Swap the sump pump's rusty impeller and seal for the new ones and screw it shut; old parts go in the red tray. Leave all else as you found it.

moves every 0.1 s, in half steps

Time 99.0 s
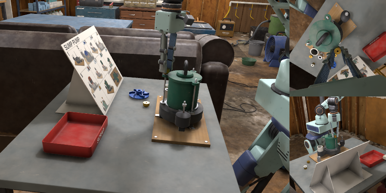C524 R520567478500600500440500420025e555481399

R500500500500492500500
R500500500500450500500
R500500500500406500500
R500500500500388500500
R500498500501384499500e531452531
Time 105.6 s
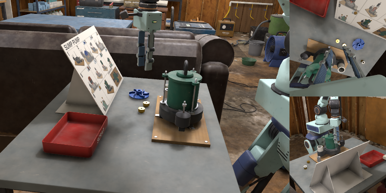C524 R502566490500600500450500586042e564460439

R532412487500490500496e560460494
R553434478500462500500e577456498
R574454471499434499500
R585480466499424499500
R589498464500424497500
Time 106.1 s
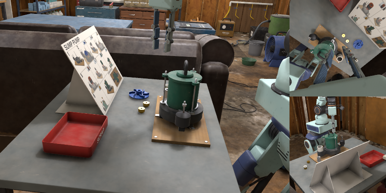C524 R518550484499600500419500558038e587448439

R587508464500430497500
R578512467499438499500
R561510474499454499500
R540506482499470499500
R520504492500484497500
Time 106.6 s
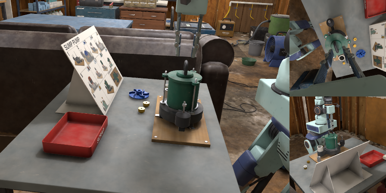C524 R536552476500600500401500511038e608443444

R507502499
R500500500500500500500
hold
hold
hold
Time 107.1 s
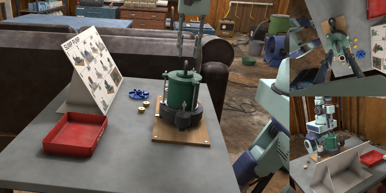C524 R537553476500600500400500509038e609443444

hold
hold
R500516500
R500530500
R501534499
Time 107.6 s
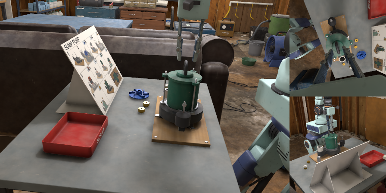C524 R537557476500600500400500509038e607443443

R501530499
R500520500
R500512500
R500506500
hold
